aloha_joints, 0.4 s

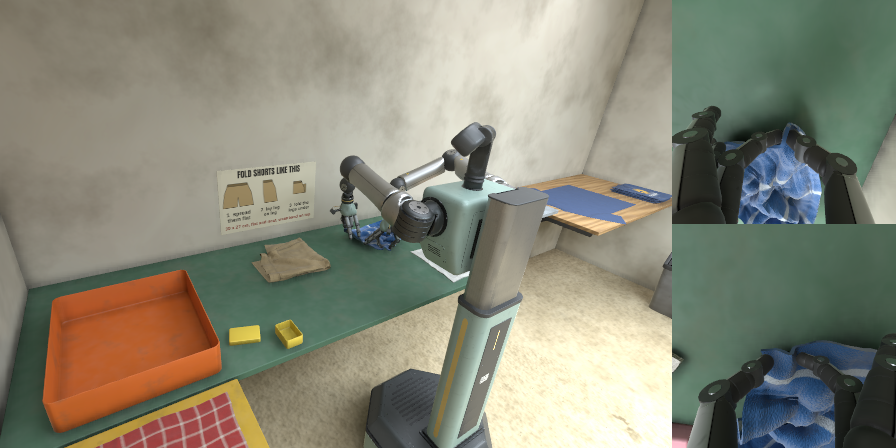R joints 104 18 -117 104 -64 6 125, 493 -66 19, 2 1 -100, 65 76 3, 25, tips 0 -21 144, 23 102 129, 0 22 146, -23 99 132. L joints 106 4 -128 62 -59 33 -33, 654 59 66, -1 -8 -100, 99 -10 0, 1, tips 0 10 144, 23 -77 146, 0 -8 145, -23 -77 145. Torso joints 666. Base. Camera -651 1030 830, 75 -52 -42, -54 -84 7
[1.852, 0.069, -2.239, 1.086, -1.026, 0.582, -0.582, 0.01, 0.000, 0.010, 0.144, 0.023, -0.077, 0.146, 0.000, -0.008, 0.145, -0.023, -0.077, 0.145, 1.807, 0.317, -2.048, 1.814, -1.112, 0.098, 2.176, 0.20, 0.000, -0.021, 0.144, 0.023, 0.102, 0.129, 0.000, 0.022, 0.146, -0.023, 0.099, 0.132, 0.666, 0.000, 0.000, 0.000]

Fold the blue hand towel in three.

[1.851, 0.067, -2.240, 1.083, -1.026, 0.585, -0.584, 0.00, 0.000, 0.001, 0.140, 0.023, -0.077, 0.146, 0.000, 0.005, 0.139, -0.023, -0.077, 0.146, 1.799, 0.310, -2.051, 1.799, -1.108, 0.098, 2.168, 0.00, 0.000, 0.001, 0.135, 0.023, 0.096, 0.135, 0.000, -0.013, 0.130, -0.023, 0.094, 0.136, 0.665, 0.000, 0.000, 0.000]
